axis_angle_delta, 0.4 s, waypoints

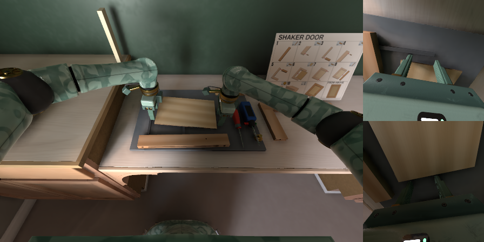R 564 -173 788, 0 2 -100, 100 -7 0, 55. L 585 124 807, 1 4 -100, 100 -8 1, 56. Base. Head 0 53. Camera 180 0 1270, 60 0 -80, 0 -100 0

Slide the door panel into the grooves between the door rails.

right position: 0.0 0.0 -0.5; rotation: 0.84 -0.36 0.40 0.3; gripper: 5.6
left position: 0.1 0.6 -1.1; rotation: 0.12 0.99 0.12 0.1
base: 0.0 0.0 0.0
head: -0.1 0.0
